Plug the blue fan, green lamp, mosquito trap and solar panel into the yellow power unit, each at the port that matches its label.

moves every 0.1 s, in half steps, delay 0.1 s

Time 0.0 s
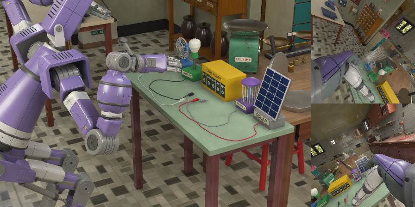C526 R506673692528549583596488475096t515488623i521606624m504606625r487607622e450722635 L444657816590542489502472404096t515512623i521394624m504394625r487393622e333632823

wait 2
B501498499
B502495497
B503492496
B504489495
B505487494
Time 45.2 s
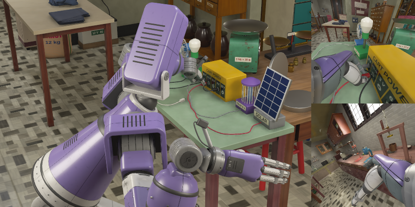C526 R566673518561549562575488436096t515488623i521606624m504606625r487607622e491722492 L554743805556579526542500409002t515465624i516443625m506455563r490457556e474682735

L509498504
L508500505500496500500
L508502502500492500500
L510502501500488500500
L510500501500486500500
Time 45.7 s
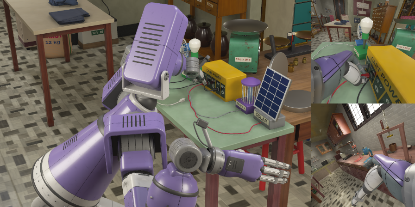C526 R566673518561549562575488436096t515488623i521606624m504606625r487607622e491722492 L555742806554579528546500411001t513465624i516443625m506455563r490457556e477683735

hold
hold
L506502499
hold
L507502500501498497500t507479492i504520491
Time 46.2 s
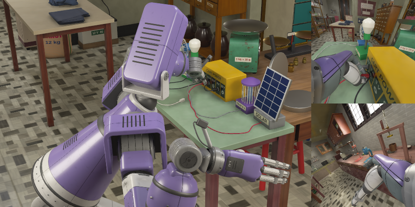C526 R566673518561549562575488436096t515488623i521606624m504606625r487607622e491722492 L555742806553579531550500414001t511465624i516443625m506455563r490457556e479685735

L513502499501486497500t509466484i507532482m500500501r500500501
L518502496500476500500t510459477i509539475
L521504496500478500500
L521506499500486500500t511460477i509539474m500500499r500500499
L520504502499498498500i509540474
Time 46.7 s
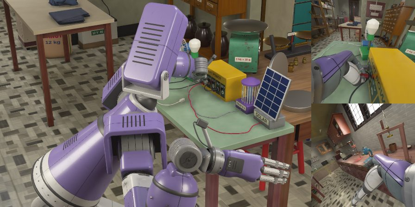C526 R566673518561549562575488436096t515488623i521606624m504606625r487607622e491722492 L557742806548579539563501422000t508461622i516442625m506455564r490457557e483688735

L518504503499506498500
hold
Lt516466481i509542474
hold
hold
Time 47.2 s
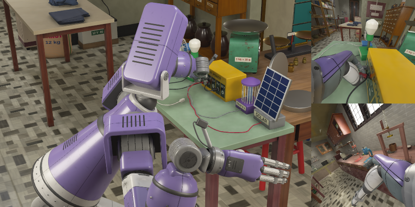C526 R565673518561549562575488436096t515488623i521606624m504606625r487607622e491722492 L558742807548579539562501422000t503457620i517441626m506455563r490457556e485689735

L510508496499510498500
L507508496499516498500
L500506496498522501500
L494506494498524501500
L493504493498524501500
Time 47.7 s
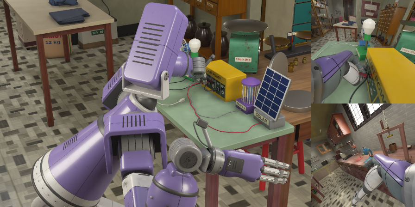C526 R566673518561549562575488436096t515488623i521606624m504606625r487607622e491722492 L557742807552579533553501415000t504457621i517441626m506455563r490457556e482687735

L496504493498520501500
L499504494
hold
Lt515480488i503512491
Lt510485492i500502501
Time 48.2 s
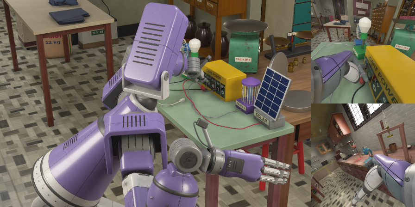C526 R566673518561549562575488435096t515488623i521606624m504606625r487607622e491722492 L556742805555579527544500410000t509441613i522475608m506453562r490457556e478684735

Lt505522512i494471517m500503512r500502511
Lt505520511i495476514
L498500501t505516508i496481510m500502510
Lt506508504r500500502
hold
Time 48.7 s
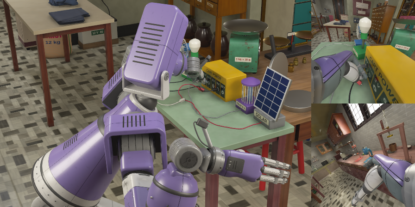C526 R566673518561549562575488436096t515488623i521606624m504606625r487607622e491722492 L556742806555579527544500410000t509449620i519461620m506456574r490459566e478684735

Lt506507504i499490505
Lt507506502i500493503m500500498r500500498
Lt506505502i500495502m500500497r500500497
Lt506507503i500491503m500500498r500500498
Lt505505503i500492503m500501500r500501500
Li500491503m500500501r500500501
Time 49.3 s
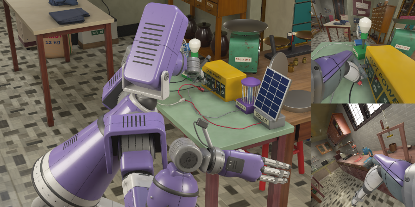C526 R566673518561549562575488436096t515488623i521606624m504606625r487607622e491722492 L556742806555579527544500410000t508452621i519458622m506456571r490460564e477684735

Lt505505502i500491503m500500502r500500501
Lr500500501
Lt504505502r500500501
Li500492503m500500501r500500501
Li501492503
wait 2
